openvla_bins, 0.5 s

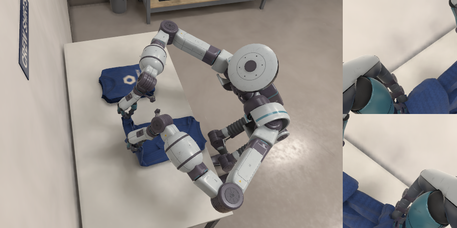R -247 5 1581, -9 58 81, -92 27 -29, 0, tips 22 52 151, 31 67 154, 5 66 153. L -183 170 1471, -10 58 81, 97 -13 21, 0, tips 22 -53 151, 31 -71 154, 6 -67 153. Base. Camera 1509, 6 -57 -82

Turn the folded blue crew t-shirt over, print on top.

155 105 112 128 128 128 0 128 128 128 128 128 128 128 128 128 156 109 111 128 128 128 0 128 128 128 128 128 128 128 128 128 128 128 128
